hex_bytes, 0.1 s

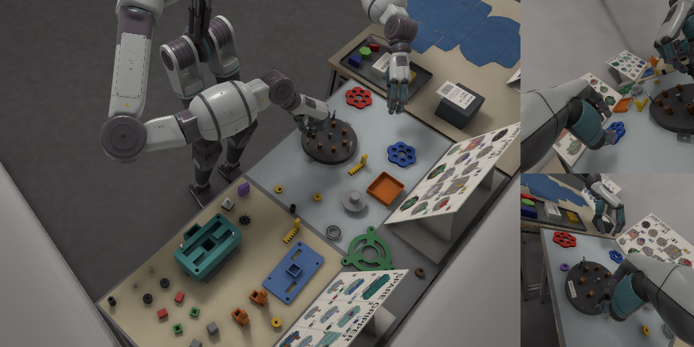R 199 1301 1041, 3 100 0, 100 -3 0, 4, tips 21 40 152, 24 73 155, 9 55 79. L 469 1279 1130, -1 88 -48, 1 48 88, 30, tips 21 -33 153, 30 -83 155, 6 -83 155. Base. Camera 2249, 2 83 56, 100 -3 0

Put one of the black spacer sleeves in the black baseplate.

7FF7FD83D800800800FFF800800800800800800800800800800800800800800800BF9800800800800800800800800800800800800
